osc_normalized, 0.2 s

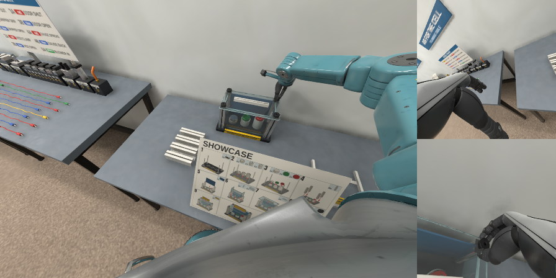R 577 -559 962, 0 0 -100, 49 -87 0, 21, tips 11 30 124, 25 64 126, 6 68 126. L 424 377 1212, 0 0 -100, -100 0 0, 96, tips 15 12 123, 21 -106 124, 4 -106 125. Base. Head -20 52. Camera 128 -25 1390, 58 -21 -79, -34 -94 0

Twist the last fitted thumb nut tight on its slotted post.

[0.001, 0.000, 0.002, -0.001, -0.004, 0.102, 0.52, 0.002, -0.013, 0.002, 0.002, 0.013, 0.002, 0.001, 0.008, 0.001, 0.000, 0.000, 0.000, 0.000, 0.000, 0.000, -1.00, 0.000, 0.000, 0.000, 0.000, 0.000, 0.000, 0.000, 0.000, 0.000, 0.000, 0.000, 0.000, 0.000, 0.000]
